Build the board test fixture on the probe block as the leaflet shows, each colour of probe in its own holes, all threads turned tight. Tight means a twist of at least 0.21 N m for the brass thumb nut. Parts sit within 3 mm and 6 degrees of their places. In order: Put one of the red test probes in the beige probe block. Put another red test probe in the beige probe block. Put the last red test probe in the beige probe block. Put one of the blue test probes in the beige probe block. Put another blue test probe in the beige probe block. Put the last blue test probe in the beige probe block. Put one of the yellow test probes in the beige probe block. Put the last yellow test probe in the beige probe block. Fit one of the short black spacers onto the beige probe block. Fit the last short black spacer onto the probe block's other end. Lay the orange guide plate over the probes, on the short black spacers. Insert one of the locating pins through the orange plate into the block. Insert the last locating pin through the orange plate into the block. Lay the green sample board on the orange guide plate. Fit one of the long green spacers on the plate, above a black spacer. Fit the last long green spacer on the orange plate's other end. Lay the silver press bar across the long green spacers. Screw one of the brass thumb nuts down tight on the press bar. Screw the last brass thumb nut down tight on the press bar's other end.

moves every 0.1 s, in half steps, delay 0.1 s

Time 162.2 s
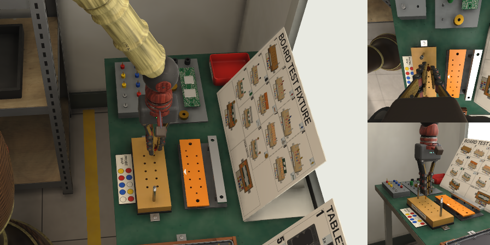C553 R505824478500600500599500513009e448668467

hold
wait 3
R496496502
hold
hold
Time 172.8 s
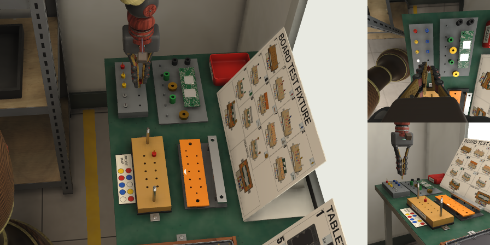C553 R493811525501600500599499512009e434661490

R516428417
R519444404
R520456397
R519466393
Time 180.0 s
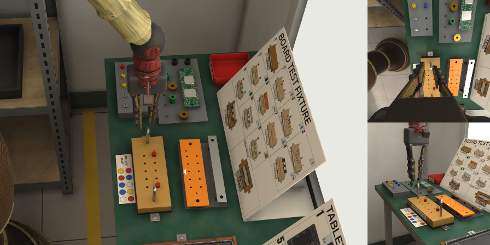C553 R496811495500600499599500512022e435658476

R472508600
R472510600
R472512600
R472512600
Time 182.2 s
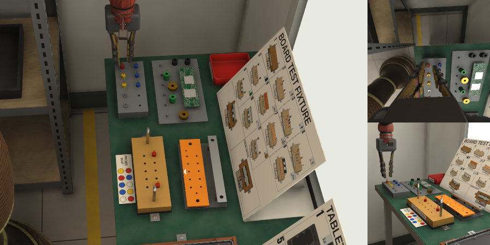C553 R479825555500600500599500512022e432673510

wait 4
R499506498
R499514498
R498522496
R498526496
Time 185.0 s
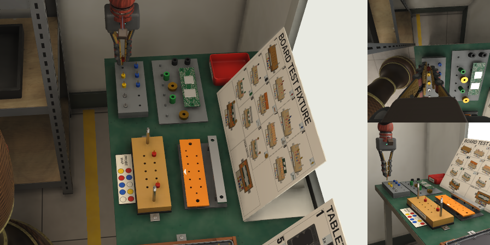C553 R479820555501600500599499512009e429668507

R514428437
R518440416
R521452403
R521460399
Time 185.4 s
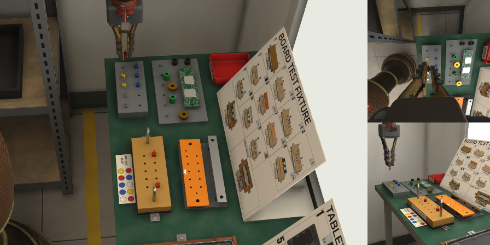C553 R483805540501600501599499512009e426657494

R520468397
R522472396498500501500
R521480395
R521484395
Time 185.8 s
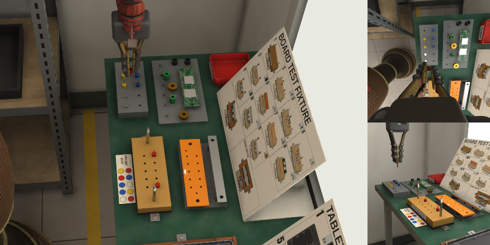C553 R488799518500600501599500512009e426652481

R523492394
R523496394
R521506395
R522514396
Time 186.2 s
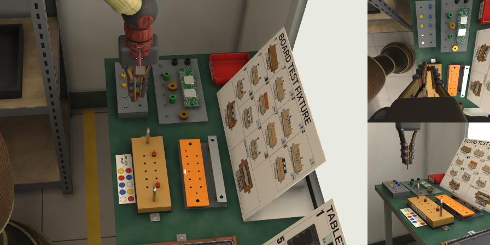C553 R493798495500600501599500512009e428650470

R519530400
R519546409
R514570433
R507584460499498498500
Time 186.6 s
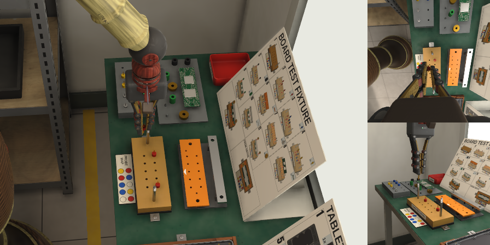C553 R498806475500600501599500512009e436656463

R501582482
R498568495
R496546500
R496526502
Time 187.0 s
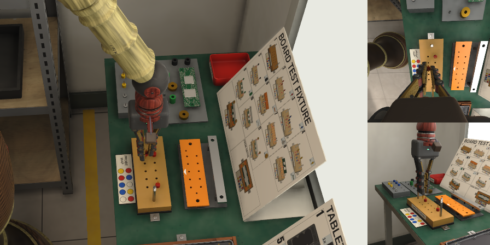C553 R499823471500600500599500513009e444665463

R498510501
hold
hold
hold
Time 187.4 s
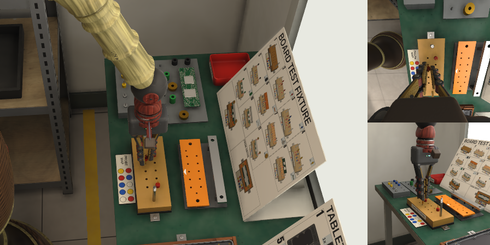C553 R499825471500600500599500513009e445667463

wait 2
R495496502
hold
Re512502508
hold
R498498501
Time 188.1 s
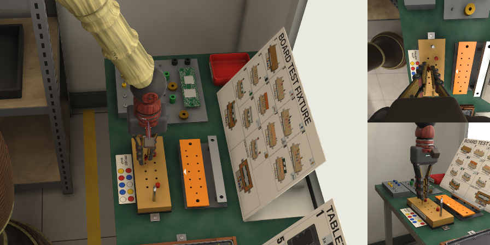C553 R499825471500600500599500513009e446666463

hold
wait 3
R498498501
R498500501
R496502502
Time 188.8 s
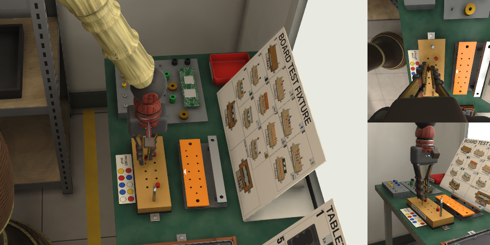C553 R499826471500600500599500513009e446667463

R498502501
R498502501
R498502501
R496502502
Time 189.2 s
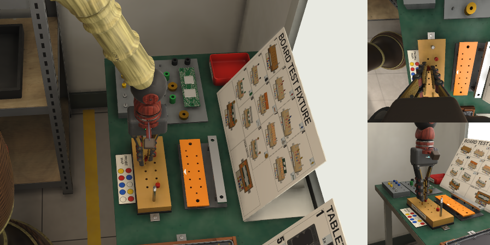C553 R499827471500600500599500513009e446667463

hold
hold
hold
R498506501
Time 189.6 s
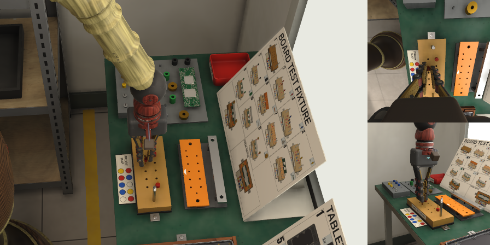C553 R499827471500600500599500513009e447668463

R498514501
R497516499
R497512499
R497506499
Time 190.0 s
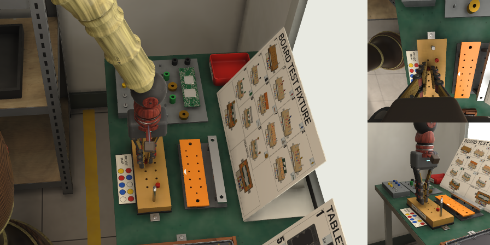C553 R499831472500600500599500513009e449670464

hold
hold
R498498501498500501510
R498498501498500501505
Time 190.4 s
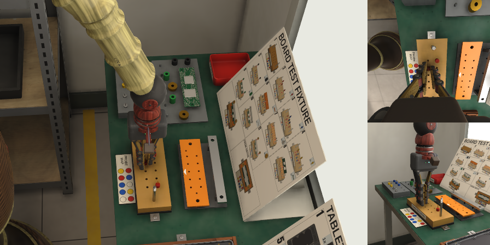C553 R499831471500600500599500513009e449670464

hold
hold
hold
hold
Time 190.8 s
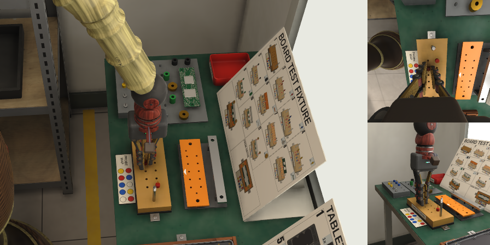C553 R499831472500600500599500513014e449671464

hold
hold
R496484500
R497466499
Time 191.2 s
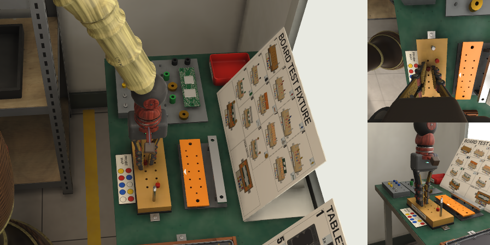C553 R499831472500600500599500513014e448670464

R499440503
R496420511500500500508
R495412533
R493422558
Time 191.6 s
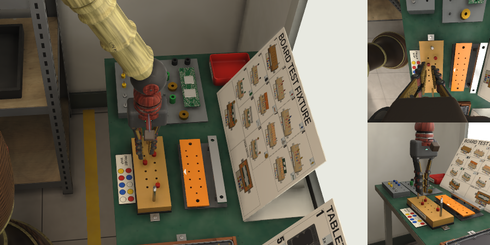C553 R498815475501600500599500513014e440660464

R492444582
R490464596
R486484602501502502500
R487496604
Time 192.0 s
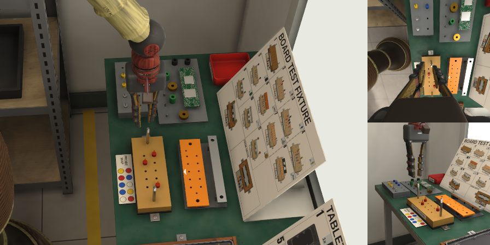C553 R496807494500600499599500512022e434656474

R488506603
R488512601
R488520601
R487528600
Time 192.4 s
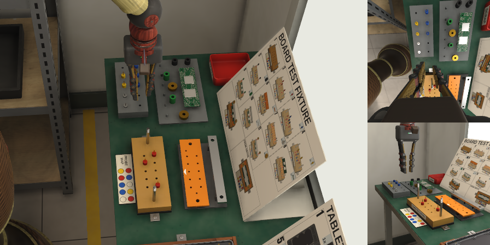C553 R494810517500600499599500512022e435660486

R489536594
R489542585
R490544568
R494544546
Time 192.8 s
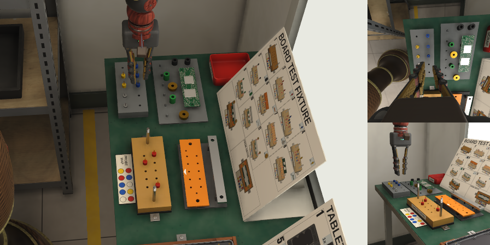C553 R491819536500600499599501512022e437669498

R496534521
R498522505
R499510498
hold
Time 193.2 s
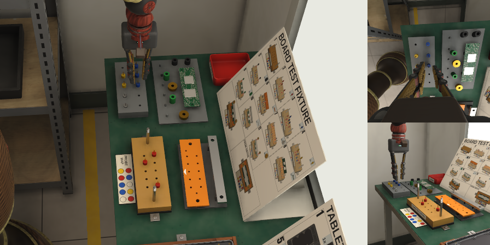C553 R491825539500600500599500512022e439673501

hold
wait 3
R500496496
hold
hold
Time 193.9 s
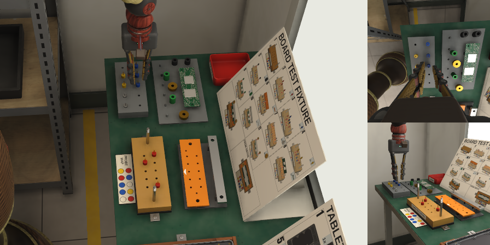C553 R491825539500600500599500512022e439673501

hold
R499498498
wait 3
R499504498
R499514498
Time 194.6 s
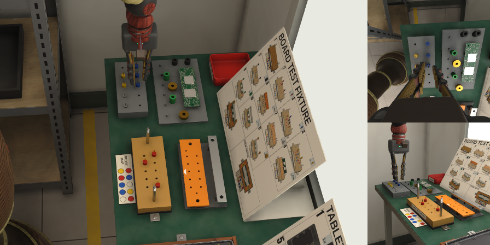C553 R491825539500600500599500512022e439673501

R501524497
R501526497
R498522496
R498512496
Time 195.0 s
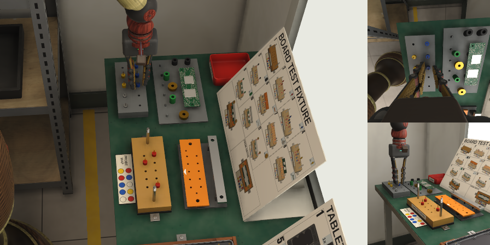C553 R491831539500600500599500512022e441677502

hold
R499498498
R499498498500500500478
hold
hold
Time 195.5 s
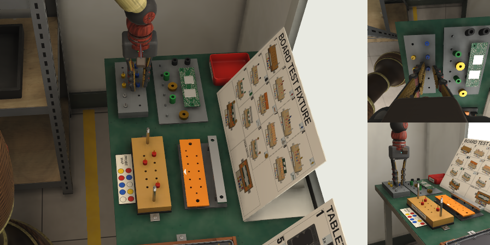C553 R491832539500600500599500512022e442678503

hold
hold
hold
hold
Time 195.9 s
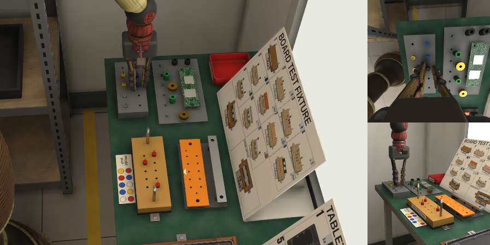C553 R491832539500600500599500512011e442678503

hold
hold
hold
R499484498
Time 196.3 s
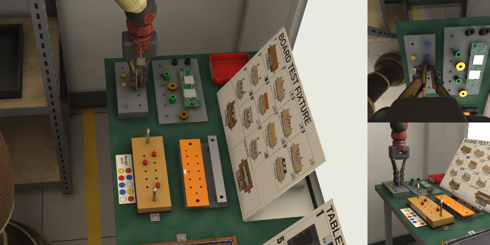C553 R491832539500600500599500512009e442678503

R499468498
R499448498
R498434496
R503420486500498500500
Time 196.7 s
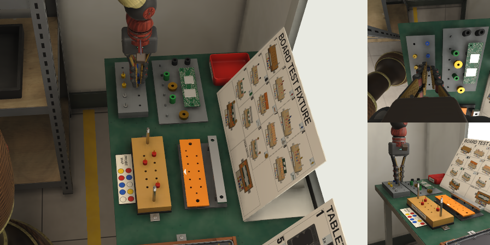C553 R491825539500600500599500512009e438671500

R506416469
R511422445500498500500
R515434424498496501500
R519444413499496503500
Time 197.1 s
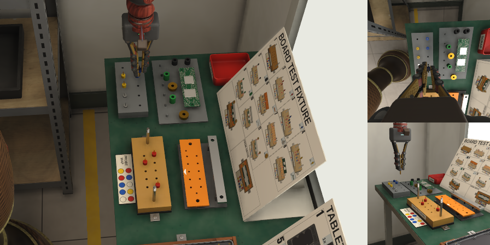C553 R493808530501600500599499514009e433660490

R518454407499496503500
R518466402500496500500
R519474400499496498500
R519482398497496499500
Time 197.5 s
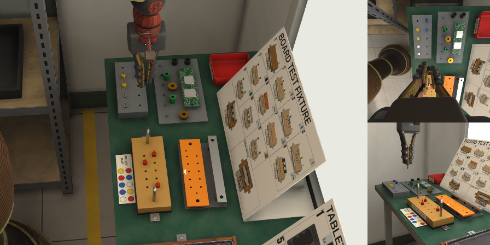C553 R497799510500600501599500517009e431654478

R519490400498496501500
R519500400498496501500
R519512400497496499500
R516534408497496499500
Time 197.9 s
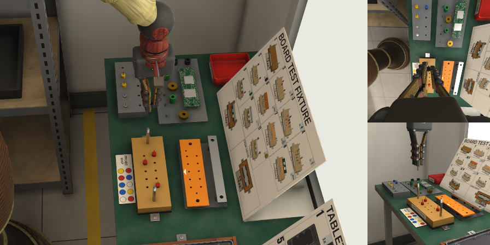C553 R502798488500600501598500520009e433653467

R513554420497496499500
R509572446
R502584471499498498500
R500580489499498498500
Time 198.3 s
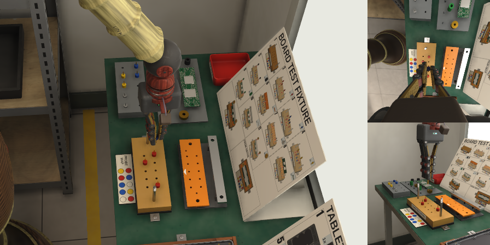C553 R505811473499600500598501522009e443662463

R497564497
R496542500
R496524500
hold
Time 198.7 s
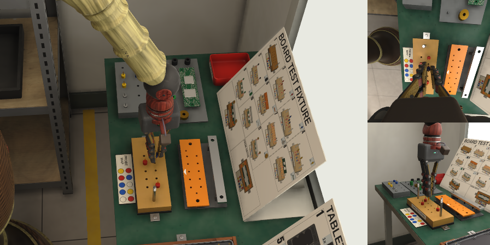C553 R506824472500600500597500523009e448668463

R498500501
hold
hold
hold
hold
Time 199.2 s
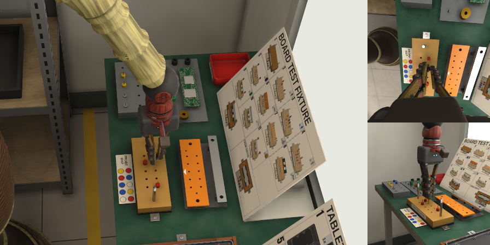C553 R505825472500600500597500523009e448669463

R496496502
hold
R496496502
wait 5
R498498501
R498500501
R497502499
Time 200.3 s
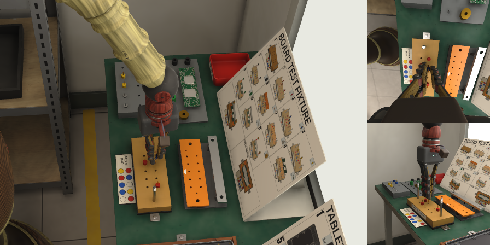C553 R505826472500600500597500523009e448669464

R497502499
R497504499
R498504501
hold
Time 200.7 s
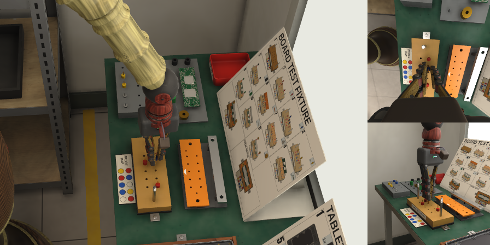C553 R505827472500600500597500523009e449670464

hold
hold
R498506501
R498514501
R497516499
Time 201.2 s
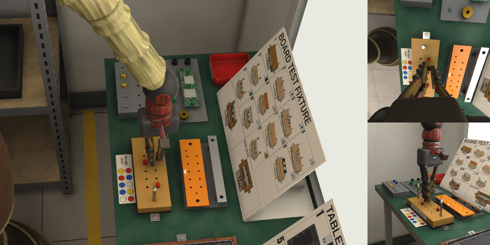C553 R505828472500600500597500523009e450671464

R497512499
R498506501
hold
hold
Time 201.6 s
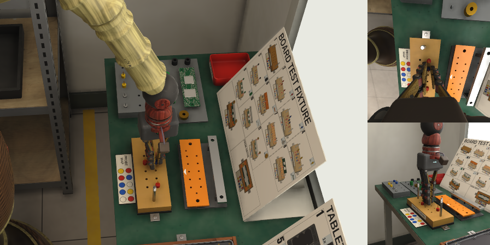C553 R505831472500600500597500523009e451673464

R498496501500500500510
R497496499500500500505
hold
hold
hold
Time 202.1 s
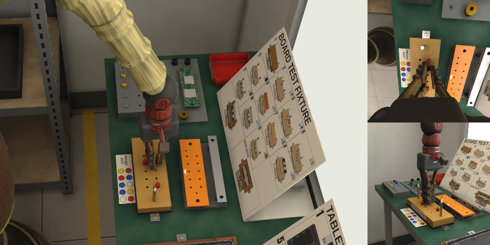C553 R505831472500600500597500523010e451673464

hold
hold
hold
R498484501
R496468502
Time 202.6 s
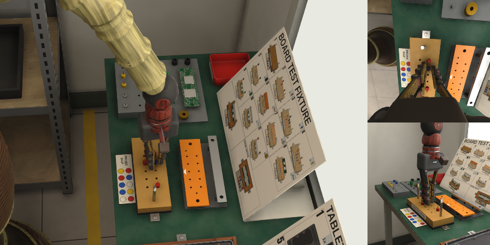C553 R505831472500600500597500523014e451672464

R497440503
R495422509500500500508
R492414532500502500500
R485422557
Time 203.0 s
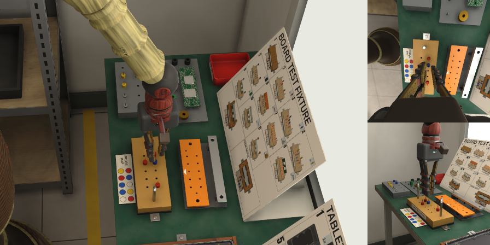C553 R505818474501600500597499522014e443662464

R485442581498504501500
R482462593
R478478599501504502500
R481488600
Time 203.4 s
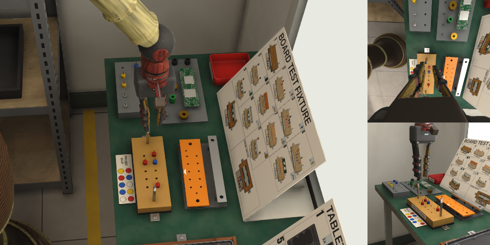C553 R501807492501600499598500520022e436657474

R478496599501504502500
R479504601
R479510601502504499500
R478516599502504499500
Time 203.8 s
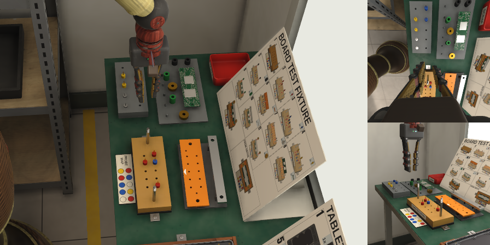C553 R497807514500600499599500517022e435660485

R479522597502504499500
R481526596503504501500
R481534591503504501500
R483540582
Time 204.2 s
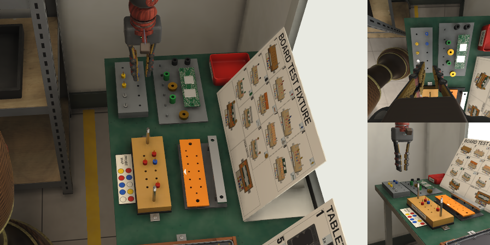C553 R493813536500600499599500514022e435666498

R487546560502502499500
R491544539
R495536518
R499522503
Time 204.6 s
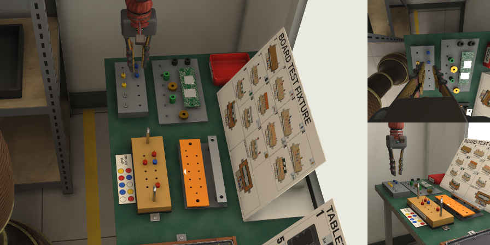C553 R490823548500600499599500513022e437674505

R500510496
R500500496
hold
hold
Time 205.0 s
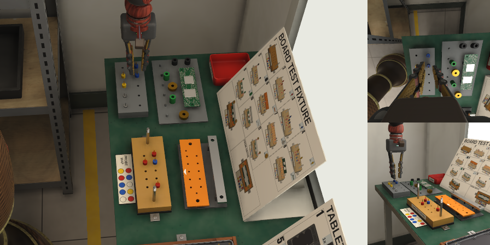C553 R490825548500600500599500513022e437675506

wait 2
R500498496
hold
R500496496
hold
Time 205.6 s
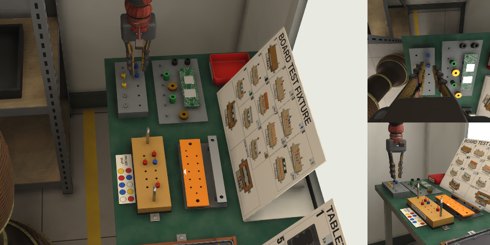C553 R490825548500600500599500513022e438675505

hold
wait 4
R499506498
R499514498
R500522496
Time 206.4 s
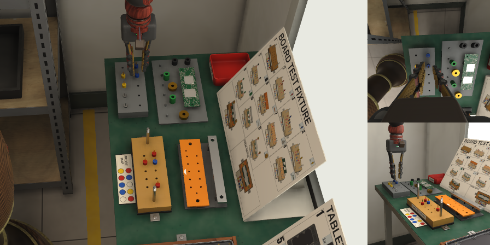C553 R490827548500600500599500513022e438676506

R501526497
R499522498
R499510498
R499502498
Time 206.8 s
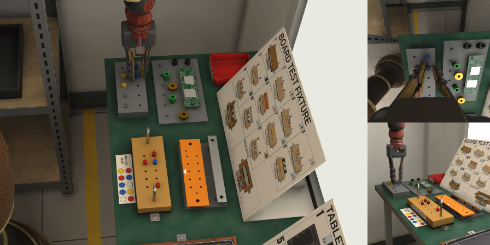C553 R490832548500600500599500513022e440680507

hold
hold
R500496496500502500478
hold
R499496498
